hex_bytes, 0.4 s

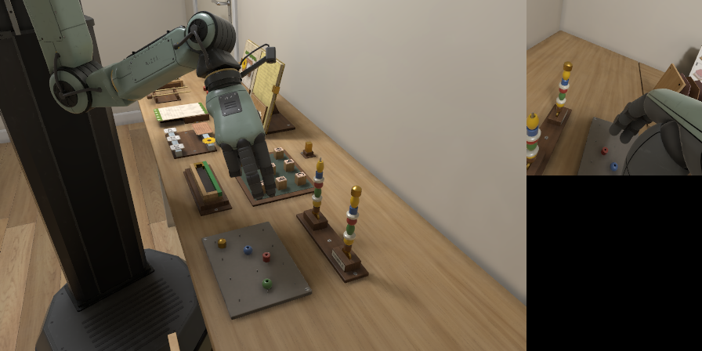R -8 385 602, 21 98 3, 15 0 -99, 75, tips 19 11 149, 30 106 150, 8 105 150, -13 48 80. Camera 528, 0 54 84, 100 0 0

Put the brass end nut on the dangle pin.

69B88688F8327317199AD80088280180074F8007FF743801800800800
